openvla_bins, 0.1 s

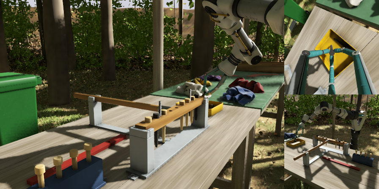R 333 -13 1300, -47 70 54, 72 66 -22, 14, tips 0 -13 199, 13 7 199, -11 7 199. Base. Camera 369, -1 -98 -21

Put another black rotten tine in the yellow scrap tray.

129 134 129 128 128 128 0 128 128 128 128 128 128 128 128 128 128 128 128
